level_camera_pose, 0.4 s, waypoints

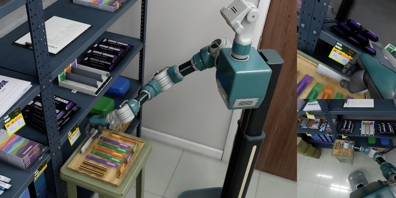R -212 1263 1337, -31 95 -5, -89 -27 37, 16, tips 15 31 125, 23 62 125, 6 62 125, -10 40 66, -21 39 59. Base. Camera 1536, 3 61 79, 100 -5 0
R447816584469595495411473537016t500500500i500500500m500500500r500500500l500500500 B500500500

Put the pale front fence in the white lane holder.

R446820584470595494411474537016
